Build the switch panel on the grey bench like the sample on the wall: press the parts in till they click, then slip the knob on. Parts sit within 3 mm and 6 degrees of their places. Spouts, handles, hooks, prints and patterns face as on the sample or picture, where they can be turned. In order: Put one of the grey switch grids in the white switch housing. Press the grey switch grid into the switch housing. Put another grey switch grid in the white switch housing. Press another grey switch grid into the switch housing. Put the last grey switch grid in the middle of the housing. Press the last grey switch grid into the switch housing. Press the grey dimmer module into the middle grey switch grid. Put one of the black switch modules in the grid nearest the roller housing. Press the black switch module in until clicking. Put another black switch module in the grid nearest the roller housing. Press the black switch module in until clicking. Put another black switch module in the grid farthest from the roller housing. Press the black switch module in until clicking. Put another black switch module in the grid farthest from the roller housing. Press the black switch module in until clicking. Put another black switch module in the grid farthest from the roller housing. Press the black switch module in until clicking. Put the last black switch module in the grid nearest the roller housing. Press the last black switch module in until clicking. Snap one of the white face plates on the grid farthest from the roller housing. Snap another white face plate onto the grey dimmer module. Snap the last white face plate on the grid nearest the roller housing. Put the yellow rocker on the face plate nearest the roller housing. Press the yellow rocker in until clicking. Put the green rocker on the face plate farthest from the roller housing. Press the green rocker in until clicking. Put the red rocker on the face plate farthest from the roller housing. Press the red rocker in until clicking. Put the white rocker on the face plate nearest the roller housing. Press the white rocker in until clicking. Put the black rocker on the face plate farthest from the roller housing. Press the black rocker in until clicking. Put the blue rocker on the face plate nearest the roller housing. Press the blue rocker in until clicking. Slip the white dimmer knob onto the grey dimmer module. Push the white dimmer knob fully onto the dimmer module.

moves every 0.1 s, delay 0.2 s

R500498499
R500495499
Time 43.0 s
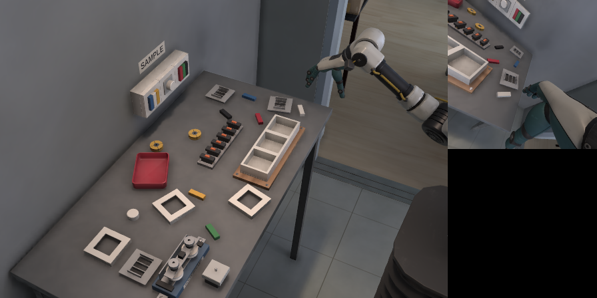C543 R581738577500600500415500552096t515488623i521606624m504606625r487607622l472604602e656724517

R500489498e501491500
R501481498e501483499
R501474498e500476498
R501471498e498474499
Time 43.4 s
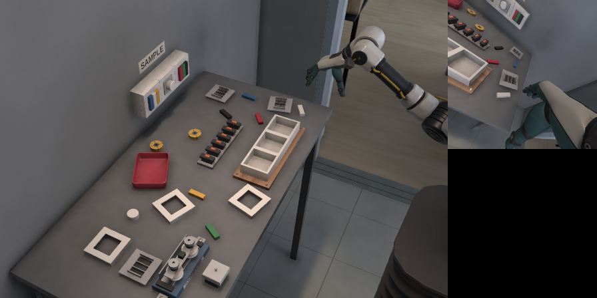C543 R581735577500600500415500552096t515488623i521606624m504606625r487607622l472604602e655723517

R500472499e498475499
R499476499e499477498
R499479499e500478498
R500478499e501478498
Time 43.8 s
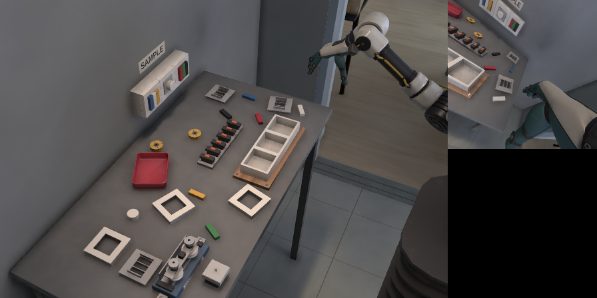C543 R582724577500600500415500552096t515488623i521606624m504606625r487607622l472604602e654713517

R501478499e501478499
R501479498e501478499
R500479498e501478499
R500479498e501478499
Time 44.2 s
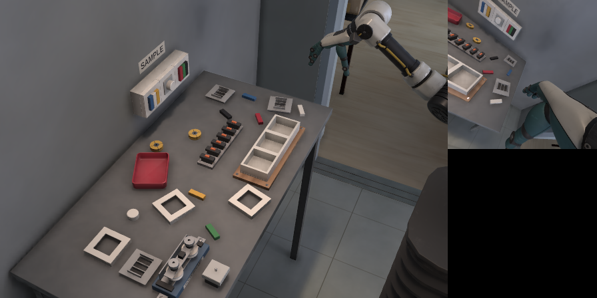C543 R581715577500600500415500552096t515488623i521606624m504606625r487607622l472604602e654704516

R500481499e501479498
R500488498e502483498
R500495498
hold
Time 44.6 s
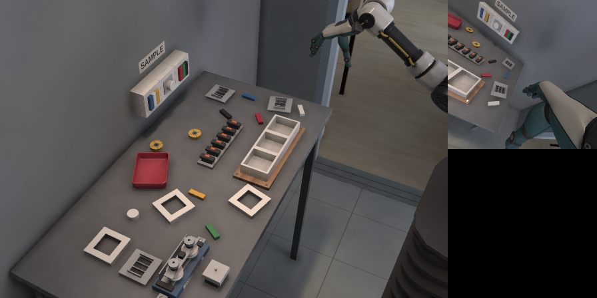C543 R581708577500600500415500552096t515488623i521606624m504606625r487607622l472604602e653695515

hold
hold
hold
hold
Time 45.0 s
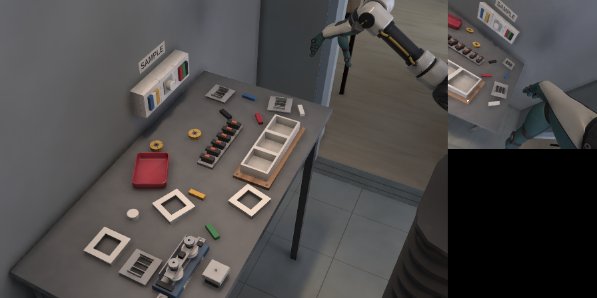C543 R581708577500600500415500552096t515488623i521606624m504606625r487607622l472604602e654694514

B504502502
B513505505
B524509509
B532513512
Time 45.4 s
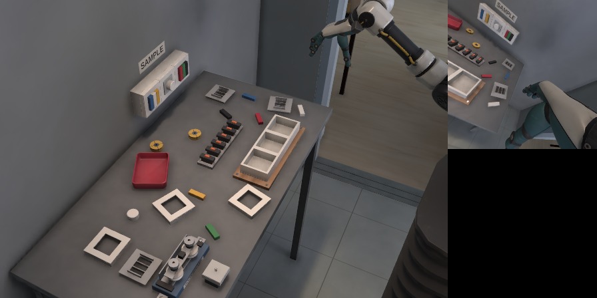C543 R579707577499600500414500552096t515488623i521606624m504606625r487607622l472604602e650694515

B537516515
B539516515
B538515515
B533514513
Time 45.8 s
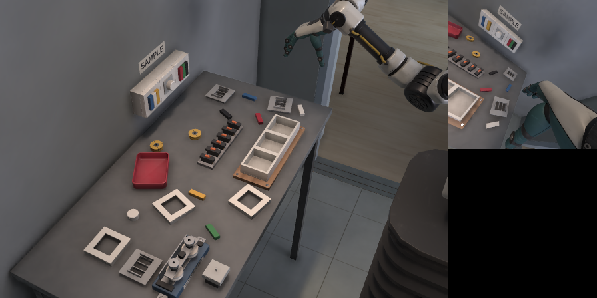C543 R554708576500600500412500548096t515488623i521606624m504606625r487607622l472604602e629694518

B525511510
B515506506
hold
hold
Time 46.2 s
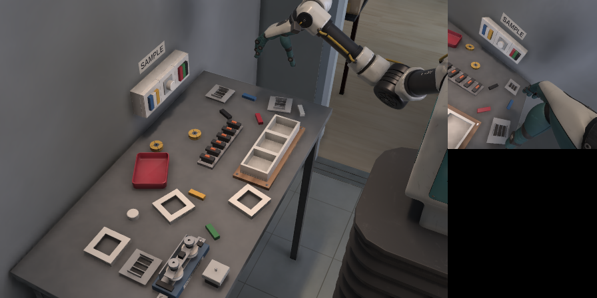C543 R537708576501600500411501545096t515488623i521606624m504606625r487607622l472604602e617694519

hold
hold
hold
hold
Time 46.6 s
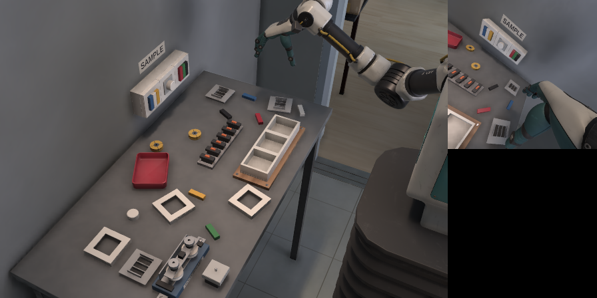C543 R539707576500600500411500545096t515488623i521606624m504606625r487607622l472604602e615693520

hold
hold
hold
hold
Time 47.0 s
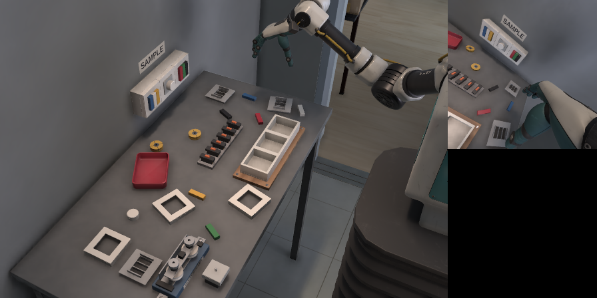C543 R537708576500600500411500545096t515488623i521606624m504606625r487607622l472604602e614694519

R501508499500499500500
R502519499500498500500
R505530501500496500500
R509535504500493500500
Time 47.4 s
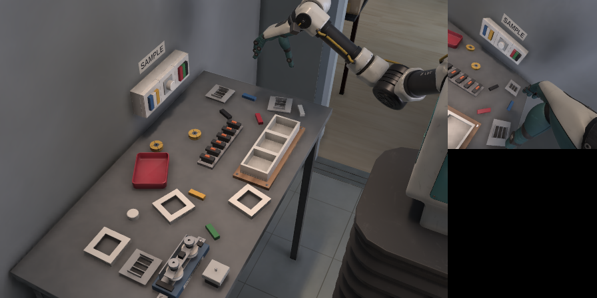C543 R538710576500600500410500544096t515488623i521606624m504606625r487607622l472604602e615694519

R512538505500491500500
R514538505501490500500
R513537505501490501500
R512538505500490501500
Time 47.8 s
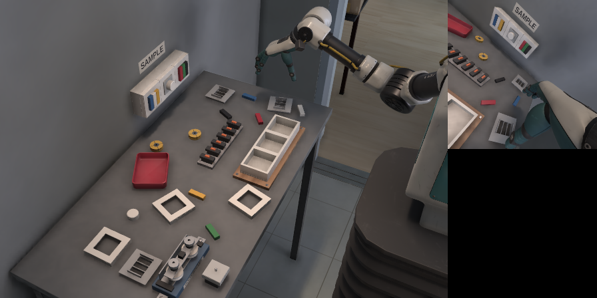C543 R541726578500600499406501535096t515488623i521606624m504606625r487607622l472604602e620696518

R510538504500492500500
R508536502501494500500
R505529500501496500500
R503519500
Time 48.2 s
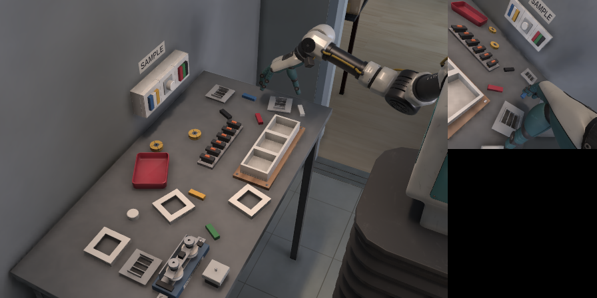C543 R546742580500600500403500523096t515488623i521606624m504606625r487607622l472604602e623697517

R501508499
R500501498500500500500
hold
hold
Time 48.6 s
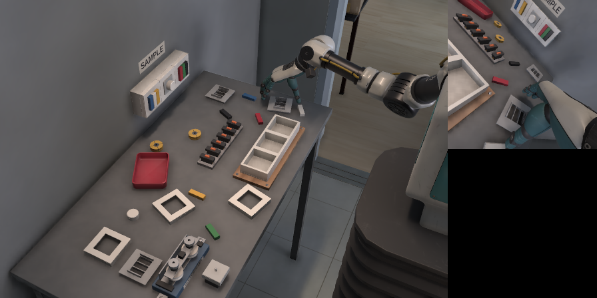C543 R547750581500600500402500520096t515488623i521606624m504606625r487607622l472604602e622698516

hold
hold
R500497498
R500496498
R500496498
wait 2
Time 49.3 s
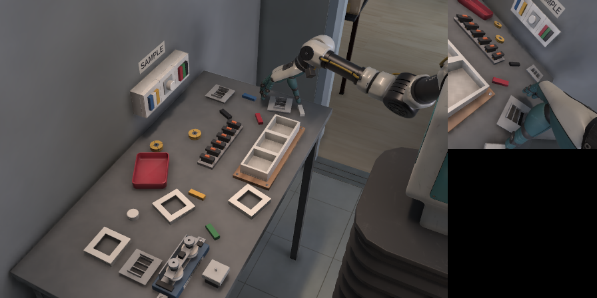C543 R547749580500600500402500520096t515488623i521606624m504606625r487607622l472604602e622698516

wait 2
Ri501500500r500489501l500498501
Ri502500500m501500500r500458494l502476507
Ri502500500m502500500r502437467l506446496
Rm502500500r503451448l507440468
Rl505463455
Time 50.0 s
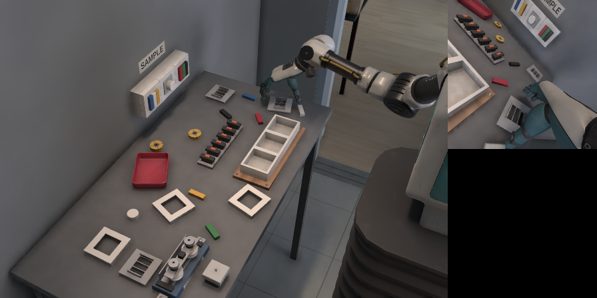C543 R547749580500600500402500520096t515488623i522605624m504606625r487589622l472597606e622698516

Rl501490466
Rl500500486
Rt500501500i500499500m500499500r500500495l500501494
R501503499t500505501i500495501m500495500
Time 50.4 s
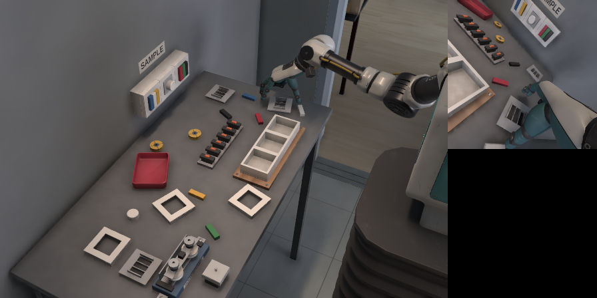C543 R547749580500600500402500520096t515488623i523606624m506606625r490540571l478538564e622698516

R501510499
R501514499t500506502i500496501m500499500
R500512499t500501500i501499500m500499500
R500509499m500499500
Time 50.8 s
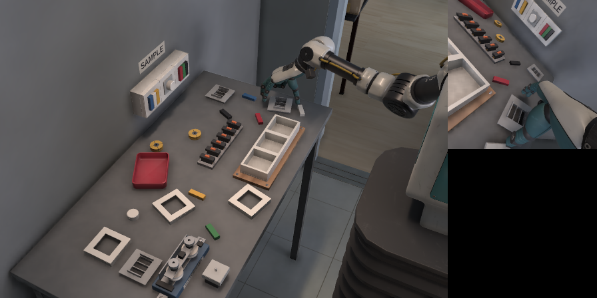C543 R547751580500600500402500520095t515492624i523601625m506602625r490540566l479539560e621699516

R501508498
R501505498t500499500i500501500
hold
hold
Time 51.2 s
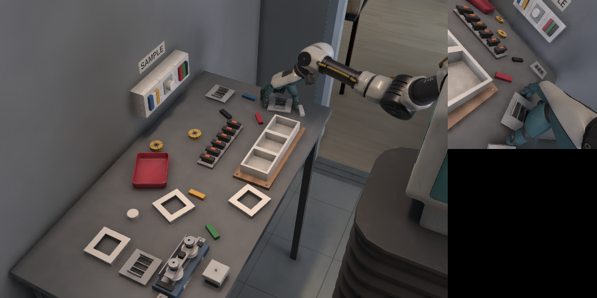C543 R547756581500600500402500520093t515493624i524600625m506601625r490540566l479539560e619699515

hold
R500497499m500499500
R500495499
hold
hold
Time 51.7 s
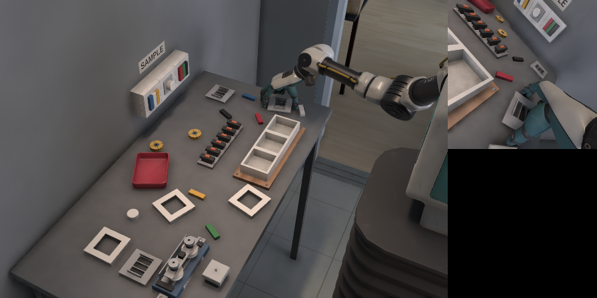C543 R547757581500600500402500520094t515493624i524601625m506602625r490540566l479539560e619699515

hold
Rt500512500i500488500m500488500
hold
Rt500510500i500489500m500488500
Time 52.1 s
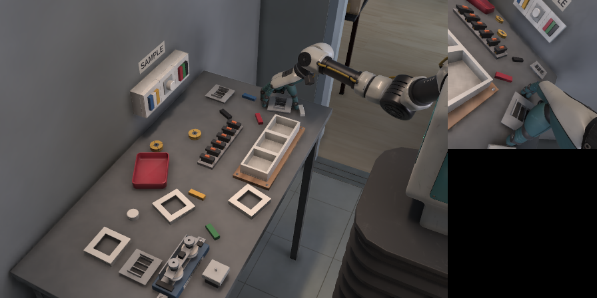C543 R547756581500600500402500520087t515496625i524597626m506598625r490540566l479539560e619699515

Rt500499500i500501500m500499500
Rt500505501i500499500m500499500r500501499l500500499
Rt500512501i499497500m500497500r500500497l501500497
Rt500514501i499494501m500495500
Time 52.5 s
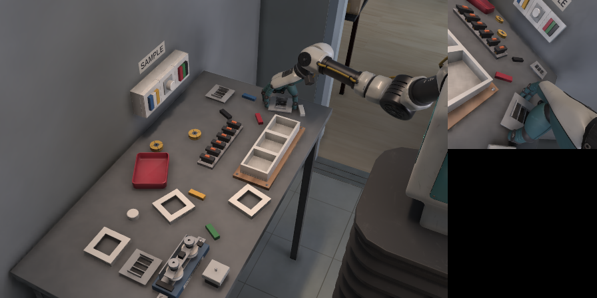C543 R547756581500600500402500520076t515500624i524591625m506591625r490540566l479539560e619699515

Rm500494500r500500497l501501497
Ri500493500m500493499r500500497l501500497
Rr500500497l500500498
Rr500500497l500500498
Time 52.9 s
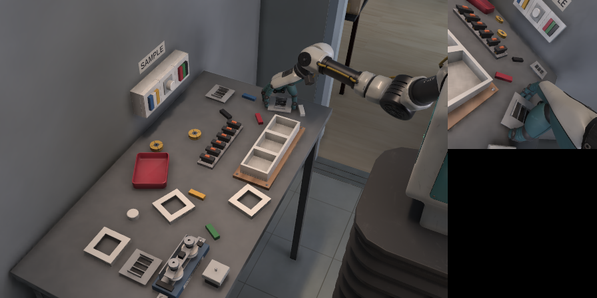C543 R547756581500600500402500520073t515503625i523591626m506591625r490540563l479540556e619699515

Rt501513500m500494500r500500497l500500498
hold
R501496498r500501498l500501498
R501488497
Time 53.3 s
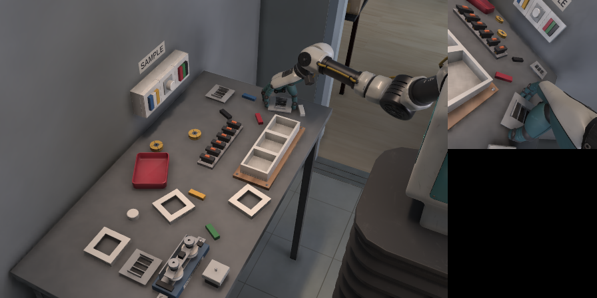C543 R547756581500600500402500520073t515502625i524590625m506590625r491540559l479539553e619699515

R500478494
R499469484500503500500r499501499l500501499
R499467471500506500500
R499473460500508500500
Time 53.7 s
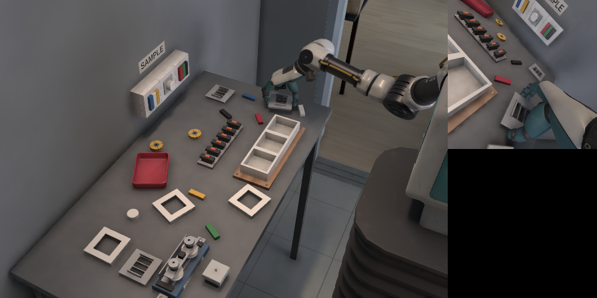C543 R547751579500600500402500520073t515502625i524590625m506591625r491541557l479540552e621699515

R498480455500508500500r500501499l500501499
R497487453499509500500
R497491453499509500500
R497496455500509500500
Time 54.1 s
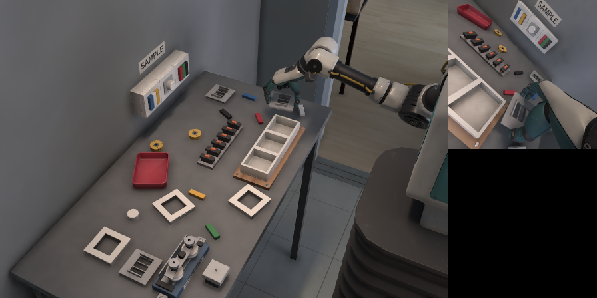C543 R546741563500600501405500531073t515502625i524590625m506591625r490542556l478542551e631704510

R497500458500508500500
R498504468500506500500
R499505480500504500500
R499503491
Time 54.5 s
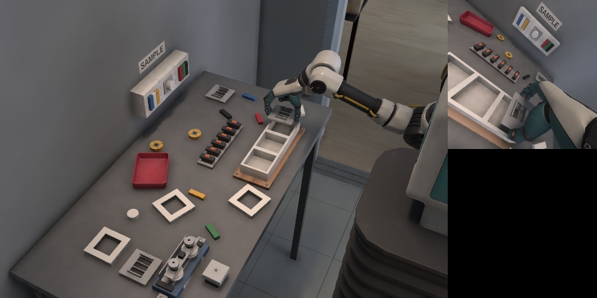C543 R545740546500600500410500543073t515502625i524590625m506591625r490542556l478542551e633712498

hold
hold
hold
hold
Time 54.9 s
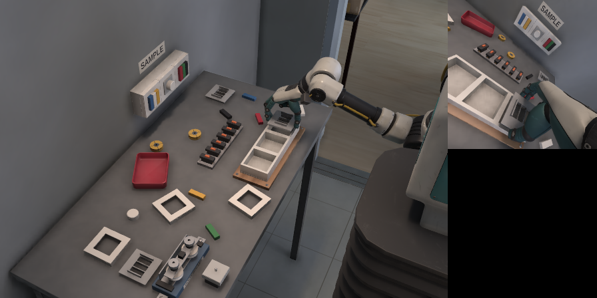C543 R545742542500600500411499545073t515502625i524590625m506591625r490542556l478542551e632715492

hold
hold
R500499499
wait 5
R499503499t499512500r500501500
R498507499
R498508498
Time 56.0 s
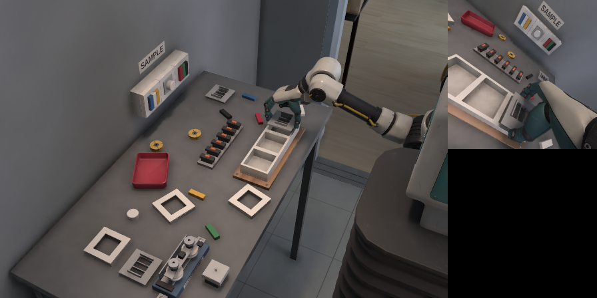C543 R545742543500600500411500545073t515502625i524590625m506591625r490542556l478542551e632715492

R499507499
R500504499
R500501499
Rt501513501
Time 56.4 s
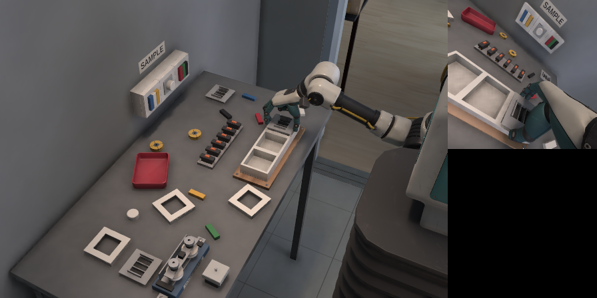C543 R544746543500600500411500545073t514502625i524590625m506590625r490543556l478542550e632716490

hold
hold
Rt500506500i500497500m500497500
Rt500500499i500499500m500499500
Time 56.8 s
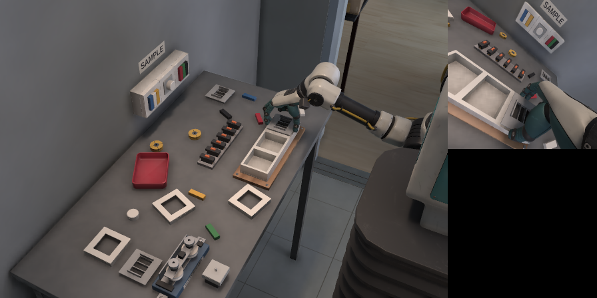C543 R544746542500600500411499545073t515502625i524590625m506591625r490543556l478542550e632716490

Rt500498500i500502500m500502500
Rt500496500i500504500m500504500
R500498499t500493500i500507500m500508500r500499502l500499501
Rt500495500i500508500m500508500r500498504l501497503
Rt500498500i500504500m500504500r500499503l500498504
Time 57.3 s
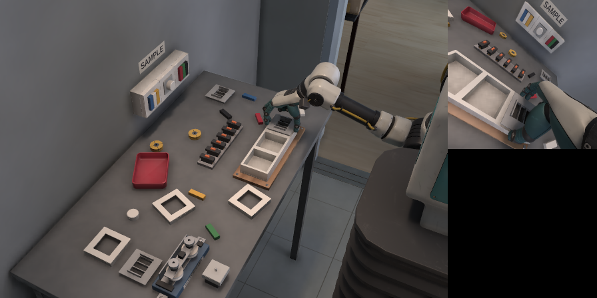C543 R544746542500600500411500545078t515499624i524592625m506593625r490543556l478542550e632716490

Rr500499506l501498504
Rl501500505
Rr500499505
R501496501r500500502l500500503
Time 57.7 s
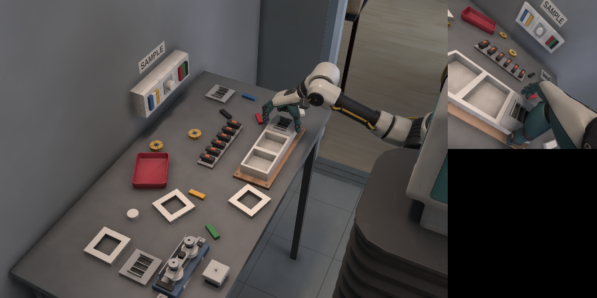C543 R544746542500600500411500545090t515495624i524599625m506599625r490541561l478539555e632716490

R503491504r500500502
R503490504
R502493502
hold
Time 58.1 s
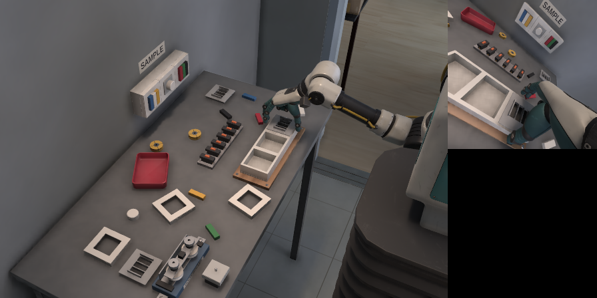C543 R545744544500600500411499545089t515495624i524599625m506599625r490540566l479539559e633715493

hold
hold
Rt500512500i500488500m500488500
R500499499i500487500
Rt500510500i500488500m500488500
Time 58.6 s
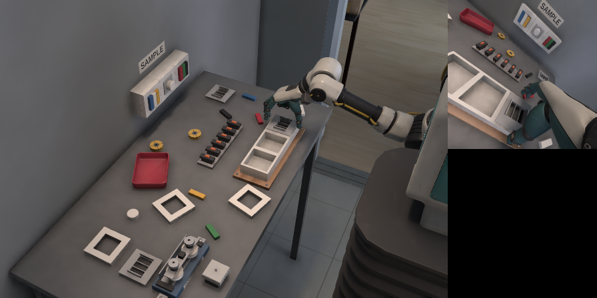C543 R545743544500600500411500545088t515495625i524598625m506599625r490540566l479539559e633715493

Rt500509500m500495500
Rt500504500i500495500m500495500
Rt500503500m500495500
Ri500499500m500499500
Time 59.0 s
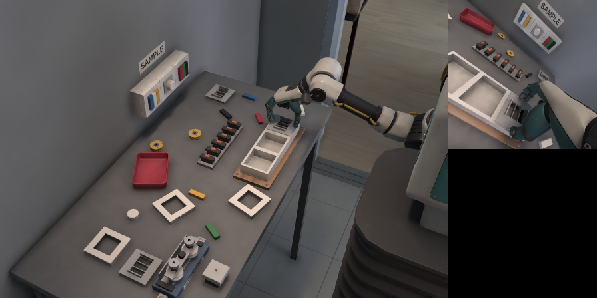C543 R545743544500600500411500545062t515508625i524584625m506585625r490540566l479539559e633715493

Rt501508499i499496500m500496499r500500498l500500499
Rt500501500i500498500m500499500r499500500l500500501
Rt500507499i500495499m500495499r500500499l500500499
Rt500498500i500501500m500501500r500500501l500500501
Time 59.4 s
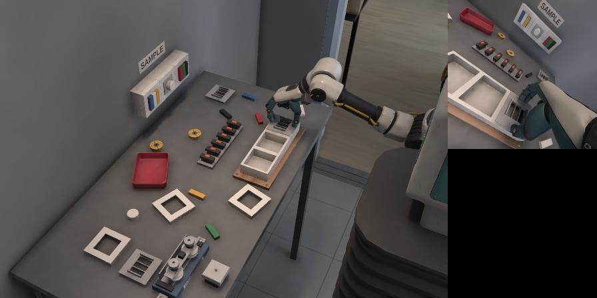C543 R545743544500600500411500545054t515513625i524581625m506582625r490540566l479539559e633715493

R500499499
Rm500502501
R500500499t500498500
hold
hold
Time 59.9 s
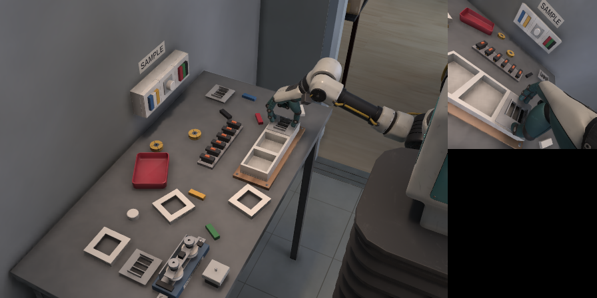C543 R545743544500600500411500545052t515514624i523580625m506581625r490540566l478539560e633715493

R500502499
R501508499
R502511498
R503515498499500499500i500501500
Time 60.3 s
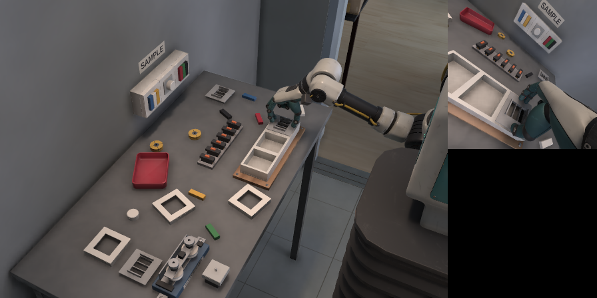C543 R545744544500600500411500545053t515513624i523580625m506581625r490540566l478539560e633715493

R503517498
hold
Rm501500500
hold
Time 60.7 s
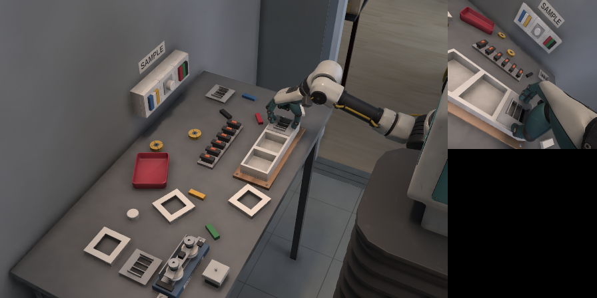C543 R546745544499600501411498545053t515513624i523581625m506581625r490540566l478539560e634715493

Rt500500501i501500500
R503515498t500493501i501506500m501506500
R502508497t500479501i501520500m501520501
R500501495499498499500t501473498i500528498m500530499
R495496489500494500500t501474496i499527496m500531498
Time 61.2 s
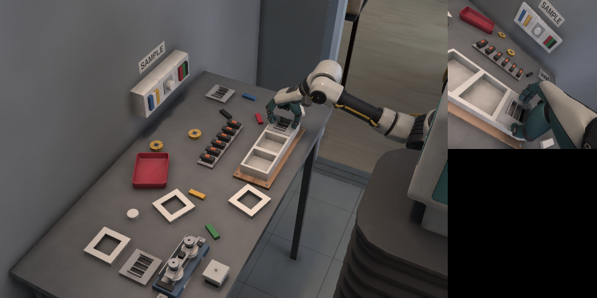C543 R546745544499600501411499545053t515513624i524581625m507582625r490540566l478539560e633715493

R488492482500490500500t500490498i499509498m500518498
R484488475500487500500t499499500i500498500m500499500
R483489472500485500500i500498501m499492502
R484491472500485500500t500502501
